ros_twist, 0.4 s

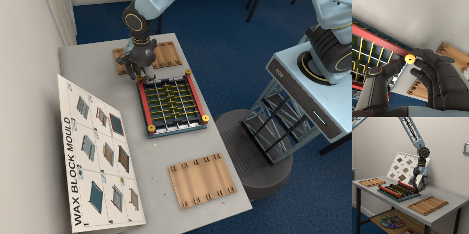R 593 -336 867, 0 0 -100, 22 -98 0, 19, tips 0 -23 175, 30 15 176, 0 19 177, -30 11 175. Camera 836 243 1610, -32 -40 -86, -88 46 11

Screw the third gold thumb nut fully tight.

twist: {linear: {x: 0.007, y: -0.012, z: 0.002}, angular: {x: 0.00, y: 0.01, z: 1.62}}
gripper: {position: 0.041}
thumb: {thumb_x: 0.000, thumb_y: -0.020, thumb_z: 0.002}
index: {index_x: 0.000, index_y: 0.025, index_z: 0.005}
middle: {middle_x: 0.000, middle_y: 0.017, middle_z: 0.003}
ring: {ring_x: 0.000, ring_y: 0.033, ring_z: 0.006}
